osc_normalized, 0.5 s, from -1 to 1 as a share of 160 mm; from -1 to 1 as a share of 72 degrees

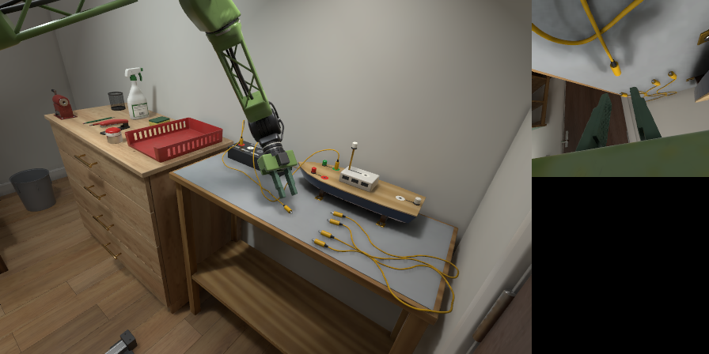R 957 -51 905, 3 -70 -71, 100 5 0, 32. Base. Camera 550 -621 1345, 43 77 -48, 88 -46 6

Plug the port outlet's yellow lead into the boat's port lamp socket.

[0.012, -0.022, -0.195, -0.004, 0.001, -0.004, 0.57, 0.000, 0.000, 0.000]
